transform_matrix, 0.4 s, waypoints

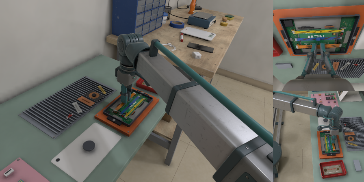R 705 -382 40, 0 0 -100, -1 100 0, 11. Camera 403 129 509, 37 -72 -58, -85 -51 10
matrix: -1.000 -0.005 -0.002 0.705 -0.005 1.000 -0.002 -0.382 0.002 -0.002 -1.000 0.040; gripper: 0.011

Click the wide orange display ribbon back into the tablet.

matrix: -1.000 -0.005 -0.002 0.705 -0.005 1.000 -0.001 -0.382 0.002 -0.001 -1.000 0.028; gripper: 0.007
